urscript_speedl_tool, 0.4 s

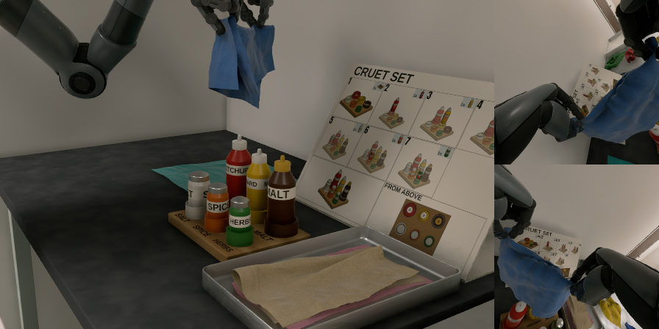R -36 42 913, 22 97 7, 96 -20 -20, 0, tips 16 41 122, 24 54 123, 6 45 63, -14 43 56. L 19 40 1084, 24 97 7, -93 21 32, 0, tips 16 -39 122, 24 -54 123, 6 -45 63, -14 -43 56. Base. Camera 390, 0 28 96, 100 -1 0

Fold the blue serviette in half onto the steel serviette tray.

speedl(in_tool([0.000, 0.000, 0.000, 0.00, 0.00, 0.00]), a=5) # right
rq_move(255) # right
set_thumb([0.000, 0.000, 0.000]) # right
set_index([0.000, 0.000, 0.000]) # right
set_middle([0.000, 0.000, 0.000]) # right
set_ring([0.000, 0.000, 0.000]) # right
speedl(in_tool([0.000, 0.000, 0.000, 0.00, 0.00, 0.00]), a=5) # left
rq_move(255) # left
set_thumb([0.000, 0.000, 0.000]) # left
set_index([0.000, 0.000, 0.000]) # left
set_middle([0.000, 0.000, 0.000]) # left
set_ring([0.000, 0.000, 0.000]) # left
set_base([0.000, 0.000, -0.596])
